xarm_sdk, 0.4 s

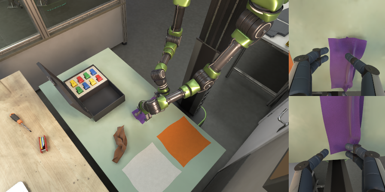R 386 -8 903, 0 -4 -100, 4 -100 4, 42, tips 0 -30 146, 12 29 146, -12 29 147. L 575 3 905, 0 -4 -100, -3 -100 4, 41, tips 0 30 146, 12 -29 146, -12 -29 147. Base. Camera 1015 444 2084, -39 -39 -83, -74 67 3
right.set_servo_cartesian([385.7, -8.3, 903.4, 177.8, 0.1, 2.3])
right.set_gripper_position(283)
right.move_thumb(0.0, -30.0, 145.8)
right.move_index(11.5, 29.0, 146.4)
right.move_middle(-11.5, 29.2, 147.0)
left.set_servo_cartesian([574.9, 3.3, 905.4, 177.8, -0.1, -1.5])
left.set_gripper_position(279)
left.move_thumb(0.0, 29.6, 145.5)
left.move_index(11.5, -29.0, 146.1)
left.move_middle(-11.5, -28.8, 146.6)
base.move(0.0, 0.0, 0.0)

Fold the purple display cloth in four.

right.set_servo_cartesian([386.5, -1.9, 881.1, 178.0, -0.1, 2.2])
right.set_gripper_position(285)
right.move_thumb(0.0, -29.7, 146.0)
right.move_middle(-11.5, 29.1, 147.0)
left.set_servo_cartesian([574.7, 10.7, 882.3, 177.8, -0.2, -1.5])
left.set_gripper_position(282)
left.move_thumb(0.0, 30.6, 145.5)
left.move_index(11.5, -29.2, 146.1)
left.move_middle(-11.5, -29.1, 146.8)
